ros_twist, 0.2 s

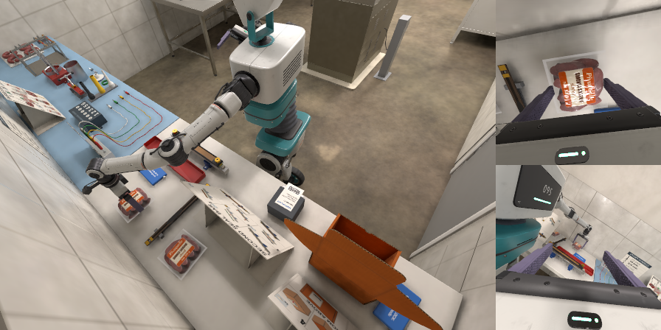R 312 -96 348, -6 99 -10, 92 10 39, 128. L 376 712 63, 0 0 -100, 98 -18 0, 125. Base. Camera -419 816 975, 38 -46 -81, -85 -52 -11

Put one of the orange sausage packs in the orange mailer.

right_twist: {linear: {x: 0.000, y: 0.000, z: 0.000}, angular: {x: 0.00, y: 0.00, z: 0.00}}
right_gripper: {position: 0.128}
left_twist: {linear: {x: -0.002, y: 0.002, z: 0.035}, angular: {x: 0.00, y: 0.00, z: 0.00}}
left_gripper: {position: 0.115}
cmd_vel: {linear: {x: 0.000, y: 0.000}, angular: {z: 0.00}}
